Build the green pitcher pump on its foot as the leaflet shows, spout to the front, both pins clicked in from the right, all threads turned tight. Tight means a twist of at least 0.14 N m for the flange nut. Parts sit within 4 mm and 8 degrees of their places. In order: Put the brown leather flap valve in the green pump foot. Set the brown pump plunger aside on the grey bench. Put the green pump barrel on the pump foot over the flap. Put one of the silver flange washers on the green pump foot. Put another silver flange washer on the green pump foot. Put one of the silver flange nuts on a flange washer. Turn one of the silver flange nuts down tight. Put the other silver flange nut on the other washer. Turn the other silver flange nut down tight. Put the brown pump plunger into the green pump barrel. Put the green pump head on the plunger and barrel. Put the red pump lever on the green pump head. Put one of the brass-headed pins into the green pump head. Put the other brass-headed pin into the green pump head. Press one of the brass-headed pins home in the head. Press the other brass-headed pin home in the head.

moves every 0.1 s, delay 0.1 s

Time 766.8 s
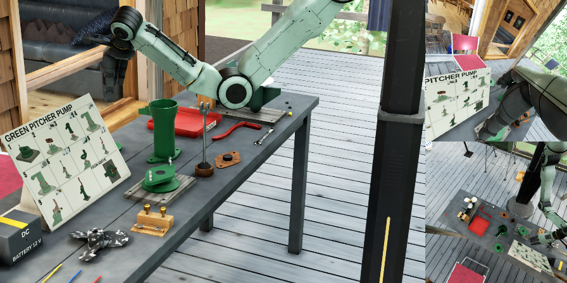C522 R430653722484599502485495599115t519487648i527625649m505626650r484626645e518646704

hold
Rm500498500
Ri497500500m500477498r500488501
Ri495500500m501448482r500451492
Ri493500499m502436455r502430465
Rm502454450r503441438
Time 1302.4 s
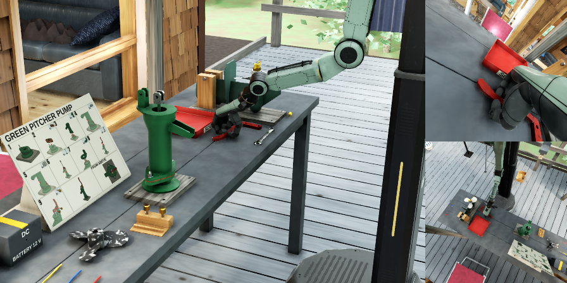C522 R517744855500600500417500556001t522542628i524572630m508553585r487549575e620650820

Rm500500496r500501497
Rm500500496r500501497
hold
Rm500500497r500501497
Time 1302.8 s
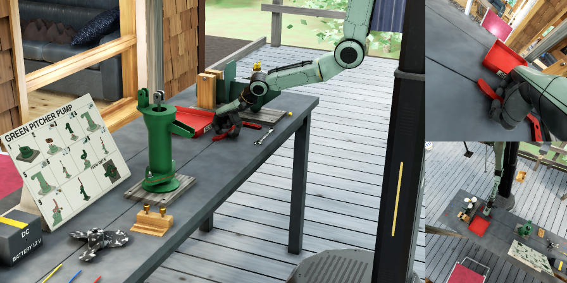C522 R517744855499600500417499556001t522542628i524572630m508553580r486549571e620650820

hold
Rm500501498r500501498
hold
hold
hold
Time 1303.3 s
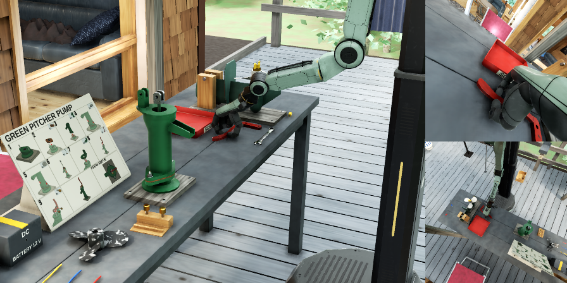C522 R517744855499600500417499556001t522542628i524572630m508554576r486551568e620650820

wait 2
R500492500
R500483501
R501475504
R504470506
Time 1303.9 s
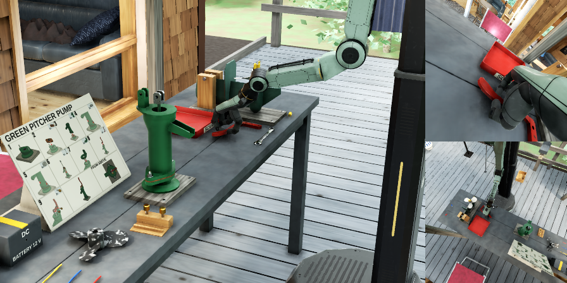C522 R517739855500600500417500556001t522543628i524573630m508554576r486551568e622651819

R506468508
R507469510
R508471512
R509473514
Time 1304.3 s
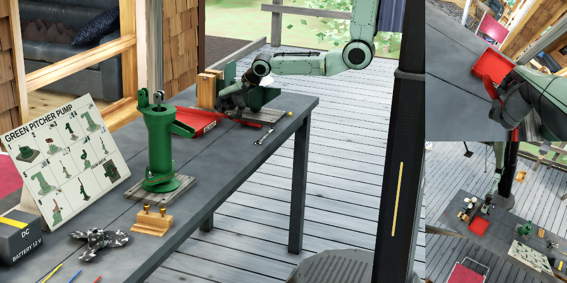C522 R520726859499600500417499556001t522543628i524572630m508554576r486551568e627651818

R511475516
R512476518500501499500
R513479520
R514481521
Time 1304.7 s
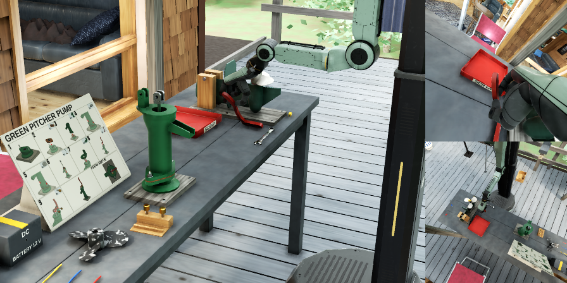C522 R525715867499600500417500556001t523543628i524572630m508554576r486551568e630651816

R515482521
R515481521
R512479517
R508477512
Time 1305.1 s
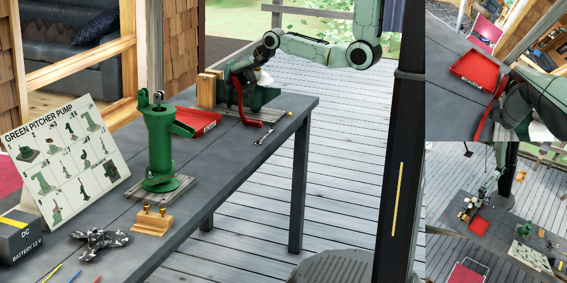C522 R532707876500600500417500556001t523543628i524572630m508554576r486551568e631651815

R504478506
R500482502
R499489500
R500496500
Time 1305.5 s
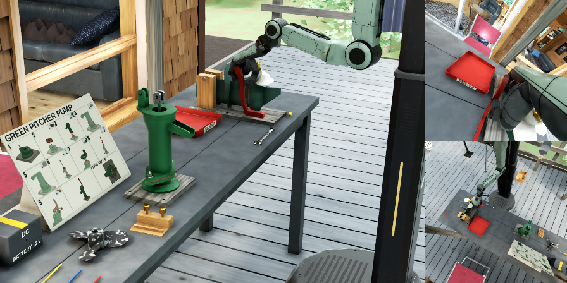C522 R533699878500600500417500556001t523543628i524572630m508554576r486551568e630651815

hold
hold
hold
hold
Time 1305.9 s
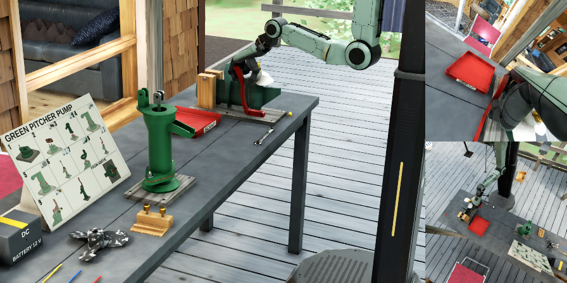C522 R533699878500600500417500556001t523543628i524572630m508554576r486551568e630651815

hold
R498491495
R495482489
R491476481
R488474475500499500500
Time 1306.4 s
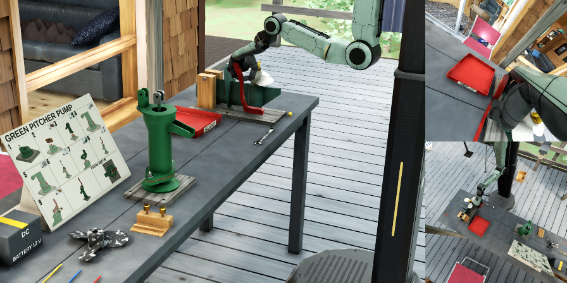C522 R531694875500600500418500557001t523543628i524572630m508554576r486551568e630651816

R484477471
R482481469499499501500t502516491i503482489r500501499
R480483468
R479483468499499502500
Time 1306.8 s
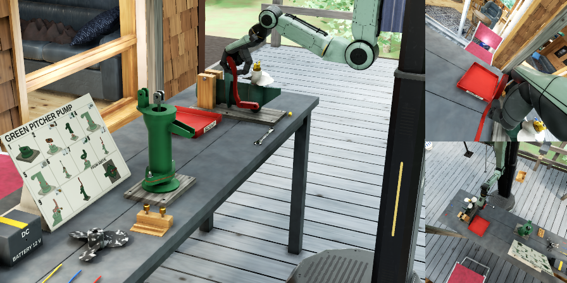C522 R524685862499600500417499556001t523543628i530571630m508554576r486551567e630651816

R478482469499498502500
R479481470498498502500
R478480471t505517491
R478480471498499502500
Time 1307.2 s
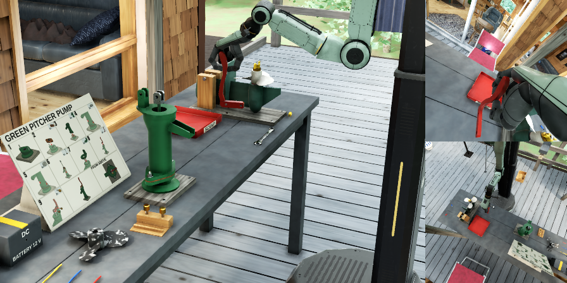C522 R515677848496600499416497554000t521543629i534570630m508554576r486552567e625651818

R478480471498498502500
R479480471499498502500
R478479471499498502500t506517490i494484489
R478480471498498502500
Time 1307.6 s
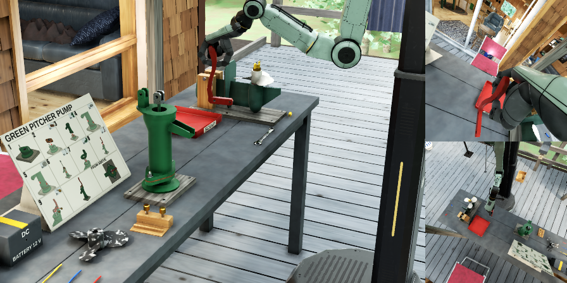C522 R504668833493600497415495552000t522543629i532571630m508554576r486552567e613650818

R479480471498499502500
R479479471498499502500i502483490
R479479471498498502500
R479479471498498502500
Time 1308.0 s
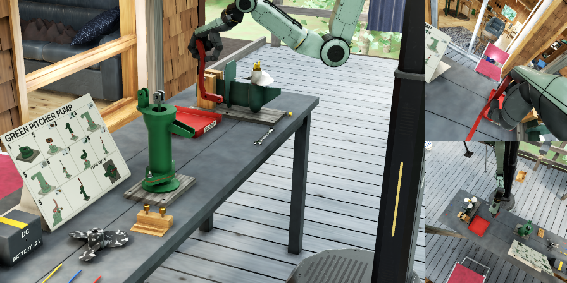C522 R495660821490599495414494550001t525542628i526571630m508554576r486552567e605648817

R480479471498498502500
R479479471498498502500
R480479471497499502500
R480479470497499502500
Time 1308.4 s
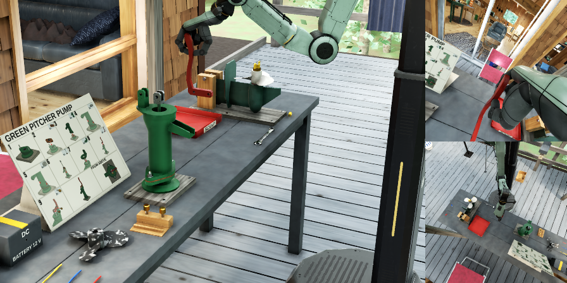C522 R486652808488599492413493548001t524542628i528571630m508554576r486552567e594645813

R480479470498498502500
R481479470498498502500
R481479470498498501500
R481479470498499501500
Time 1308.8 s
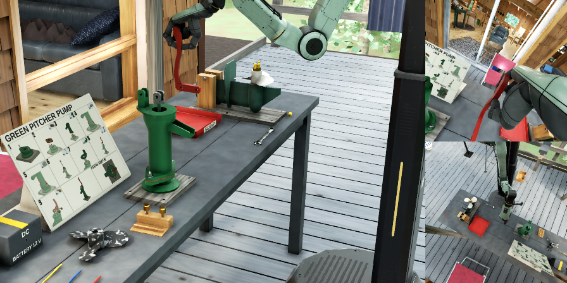C522 R476642792486598488412493546001t524542628i528571630m508554576r486552567e580638806

R482479470497499502500
R482479470497498502500
R482478470498498502500
R482478469498499501500
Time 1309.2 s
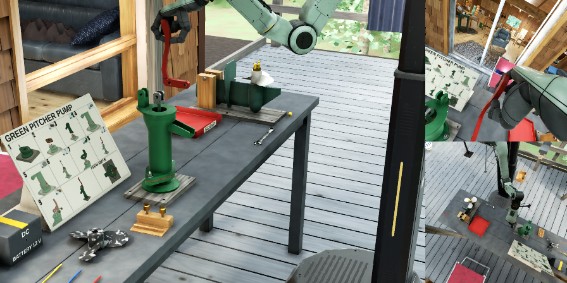C522 R468634780484598485411493545001t524542628i528571630m508554576r486552567e573633801

R483479469497499501500
R483479469497498502500t505517491i500483489
R483478470
R483477470498499501500
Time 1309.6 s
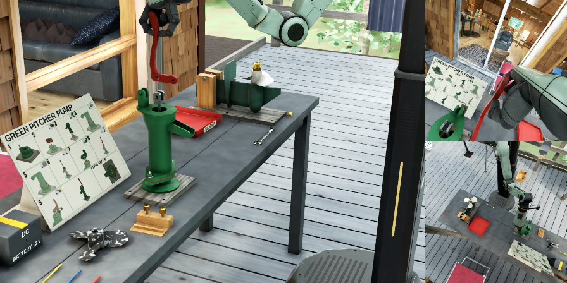C522 R460626765483597482410493543001t525542628i524571630m508554576r486552567e564625793

R482477470497498501500t503518491i503484491
R482479471497498501500
R484485476
R487494482498499501500
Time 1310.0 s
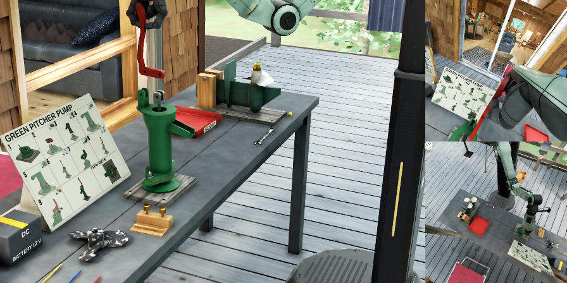C522 R452617752484596479409494542001t525542629i524571630m508554576r486552567e556615786

R493505491
R499513498
R502511501
hold
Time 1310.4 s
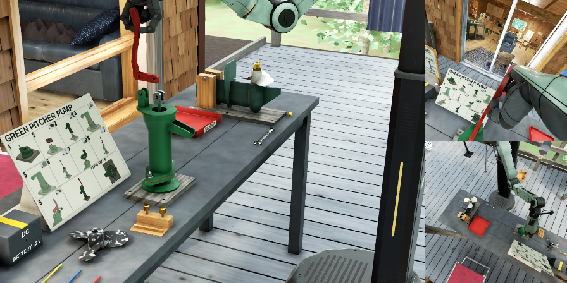C522 R449620748483596477409494541001t525542629i524571630m508554576r486552567e555612784

hold
R500498501
hold
hold
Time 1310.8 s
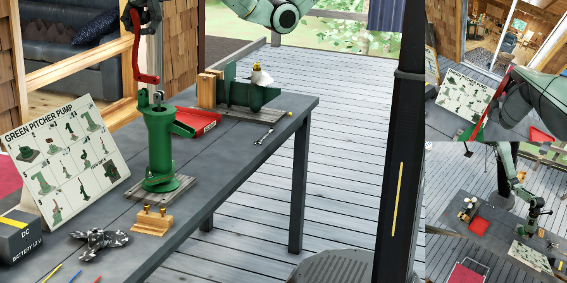C522 R449621748483596477409494541001t525542629i524571630m508554576r486552567e555613784

hold
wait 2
Rt502518491
hold
R502498501
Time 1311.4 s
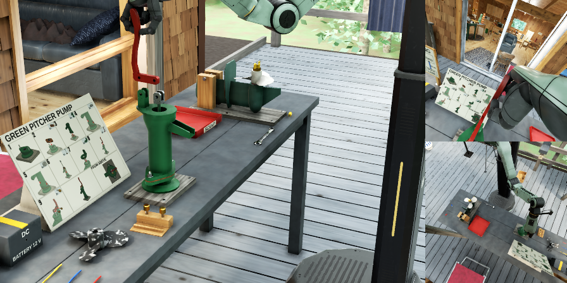C522 R449621748483596477409494541001t525542629i524571630m508554576r486552567e555613784

hold
hold
hold
R503503504497499503500
R506508507494497505500
